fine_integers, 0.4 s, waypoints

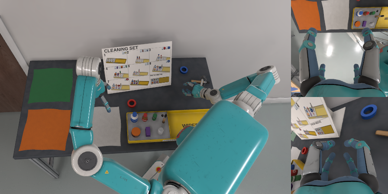R 341 -394 884, 84 -5 -54, -54 -12 -83, 36, tips 0 -24 123, 25 0 123, 0 25 123, -25 0 123. L 491 174 1302, 0 0 -100, 0 -100 0, 126, tips 0 73 123, 73 0 123, 0 -73 123, -73 0 123. Base. Camera 87 436 2167, 27 -41 -87, -75 -66 8
34056,-39426,88404,-17202,15625,-9873,3590,0,-2429,12347,2467,0,12278,0,2501,12269,-2483,0,12310,49063,17420,130169,31413,3,-20,12610,0,7273,12312,7280,0,12308,0,-7278,12309,-7280,0,12308,0,0,0

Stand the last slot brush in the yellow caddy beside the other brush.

33440,-45271,88311,-14847,20634,-9027,3586,0,-2427,12351,2456,0,12283,0,2508,12262,-2483,0,12297,49078,17423,130164,31412,3,-10,12610,0,7273,12311,7281,0,12308,0,-7278,12309,-7280,0,12308,1,-2,0
